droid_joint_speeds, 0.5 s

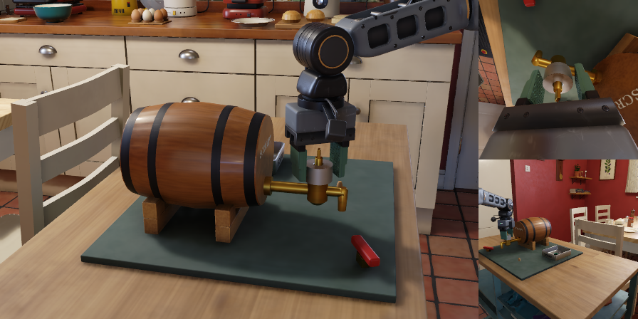R joints -27 36 67 1 77 -88, 548 251 115, 0 1 -100, 91 41 0, 53. Torso joints 325. Camera 531 1060 438, 16 -92 -36, -99 -17 -1

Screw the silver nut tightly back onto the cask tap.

[0.00, -0.01, 0.02, 0.00, -0.02, 1.38, 0.65, 0.000]
